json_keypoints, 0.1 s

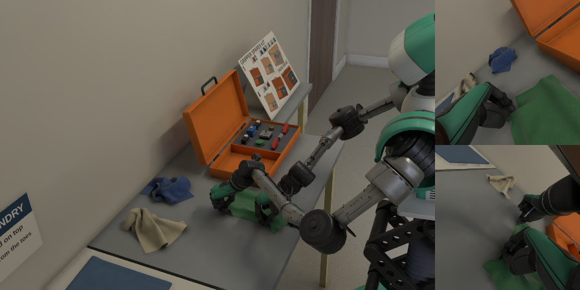R 445 169 815, 0 0 -100, 100 4 0, 0, tips 16 48 120, 23 56 125, 2 51 122, -10 43 56, -22 42 51. L 600 157 814, 1 -1 -100, -100 -5 -1, 0, tips 15 -53 118, 24 -51 125, 5 -40 117, -10 -43 56, -22 -42 51. Base. Camera 12 1314 1838, 39 -76 -51, -90 -42 -6
{"right": {"points": [445.6, 168.4, 935.4, 435.4, 168.6, 815.4, 455.4, 169.3, 815.3], "thumb": [16.1, 47.6, 120.3], "index": [22.9, 56.1, 124.7], "middle": [1.5, 51.5, 122.4], "ring": [-10.3, 42.7, 56.0], "little": [-21.8, 41.6, 51.1]}, "left": {"points": [598.7, 158.8, 933.9, 590.4, 156.7, 813.8, 610.3, 157.7, 814.1], "thumb": [15.3, -53.3, 118.2], "index": [24.4, -51.1, 124.9], "middle": [5.0, -39.5, 117.2], "ring": [-10.1, -43.2, 55.8], "little": [-21.9, -41.7, 50.7]}, "base": [0.0, 0.0, 0.000]}

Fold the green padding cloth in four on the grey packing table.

{"right": {"points": [446.5, 168.3, 935.0, 435.9, 168.5, 815.0, 455.9, 169.2, 814.9], "thumb": [19.7, 72.3, 105.8], "index": [19.9, 39.4, 116.8], "middle": [5.2, 40.6, 115.8], "ring": [-10.5, 42.4, 56.0], "little": [-21.2, 40.9, 51.3]}, "left": {"points": [597.7, 157.6, 929.5, 588.5, 155.6, 809.5, 608.5, 156.6, 809.6], "thumb": [19.3, -73.3, 106.2], "index": [18.4, -32.1, 115.9], "middle": [4.9, -37.0, 115.5], "ring": [-10.2, -43.5, 55.6], "little": [-21.5, -41.7, 50.7]}, "base": [-0.1, -0.2, 0.000]}
